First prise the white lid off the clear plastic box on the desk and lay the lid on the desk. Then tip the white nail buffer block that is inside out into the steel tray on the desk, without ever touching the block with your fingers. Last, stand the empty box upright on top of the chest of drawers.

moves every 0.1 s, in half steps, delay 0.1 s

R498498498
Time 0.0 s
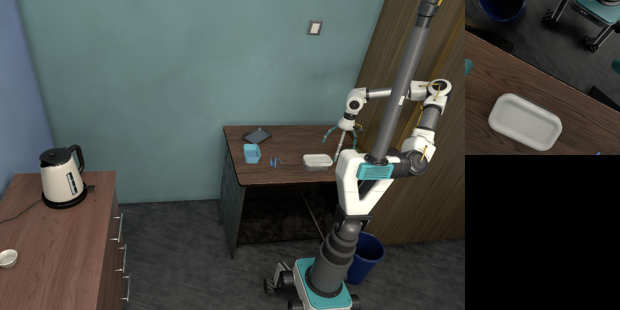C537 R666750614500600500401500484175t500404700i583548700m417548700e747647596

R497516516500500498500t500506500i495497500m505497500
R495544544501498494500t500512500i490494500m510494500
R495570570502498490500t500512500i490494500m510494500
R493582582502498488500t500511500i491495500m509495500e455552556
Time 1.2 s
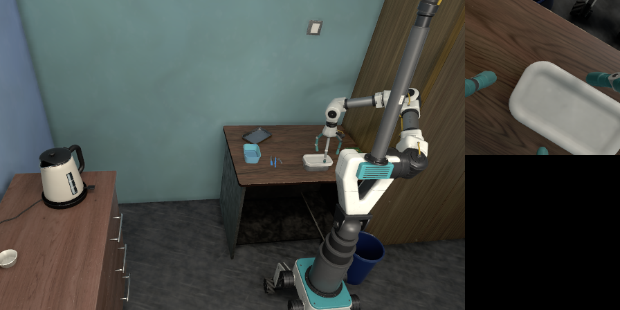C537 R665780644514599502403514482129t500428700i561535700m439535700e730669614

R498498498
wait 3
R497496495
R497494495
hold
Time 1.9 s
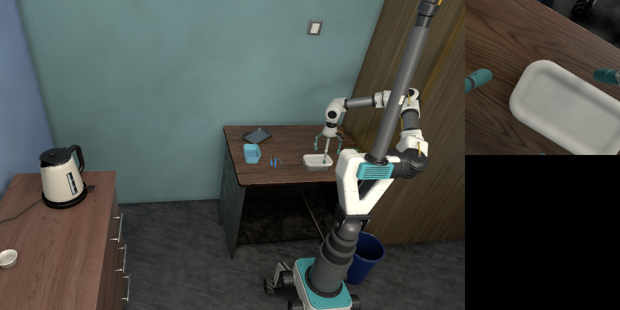C537 R665780644514599502403514482134t500427700i564536699m436536699e730669614

hold
hold
R498528498t500503500i497499500m503499500
R500560498502500500500t500505500i495498500m505498500e502548514
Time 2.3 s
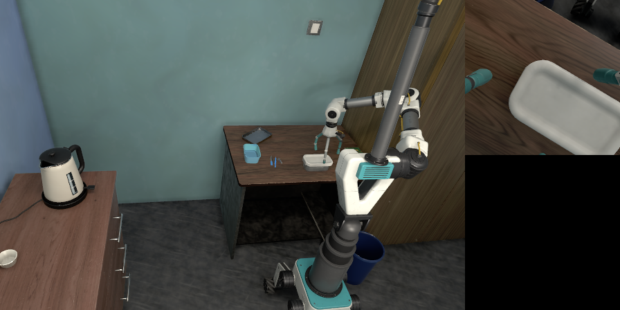C537 R665780644514599502403514482133t500427700i563536699m437536699e730669614

R500582498e505570519
R500578500t500510501i488493501m512493501
R498552500t500501500i499499500m501499500
hold
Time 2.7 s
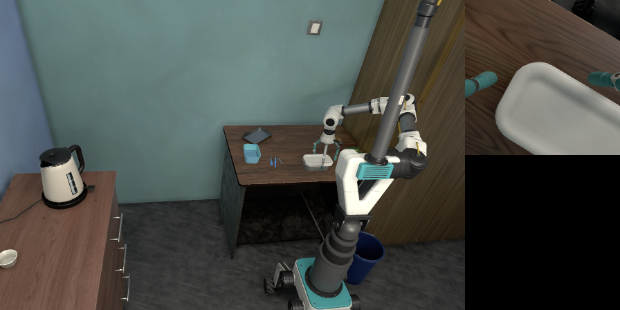C537 R665794644514599503403514482112t500436700i554531700m446531700e730679617

R498506498
hold
hold
hold
Rt500521500i479488500m521488500
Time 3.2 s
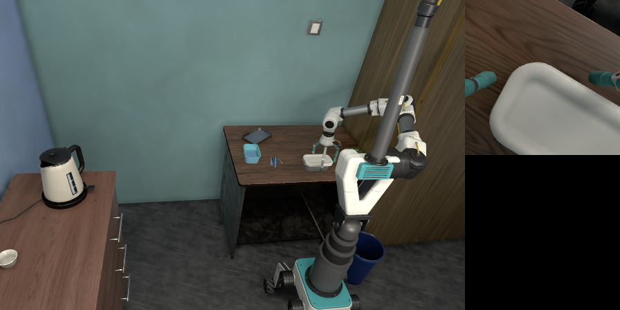C537 R665795644514599503403514482122t500432700i558534699m442534699e729680617

hold
Ri480488500m520488500
Ri481490499m519490499
Rt500508499i479490498m521490498
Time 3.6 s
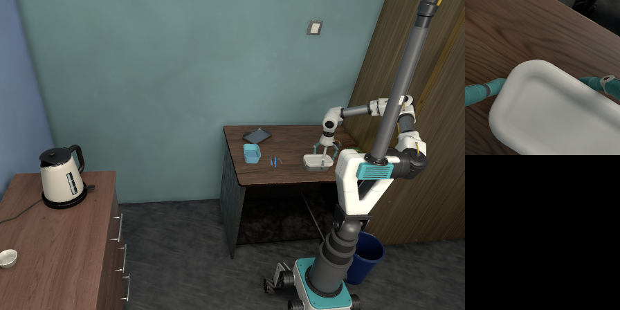C537 R665795644514599503403514482089t500449700i545525700m455524700e729680617

Rt500512499i480492498m520492498
Rt500516498
Rt500520498
Rt500522498
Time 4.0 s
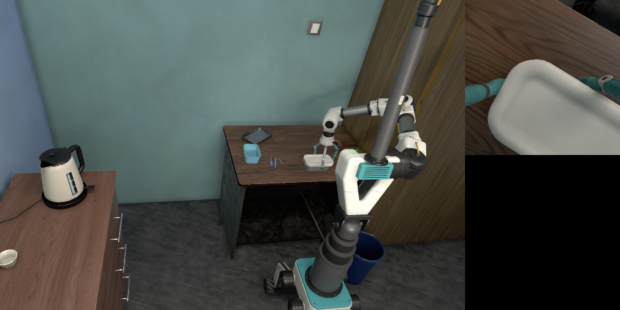C537 R665795644514599503403514482087t500451699i544525700m456525700e729680617

hold
hold
hold
R496500497501500492500
